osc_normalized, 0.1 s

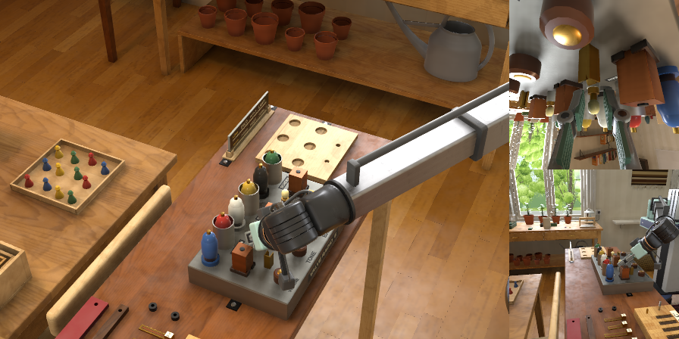R 643 795 96, 50 -47 -73, 67 74 -1, 24. Base. Camera 142 1767 1204, 35 -67 -65, -89 -46 -1

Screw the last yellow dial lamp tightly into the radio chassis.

[0.004, -0.011, 0.008, 0.047, 0.145, 0.292, 0.49, 0.000, 0.000, 0.000]
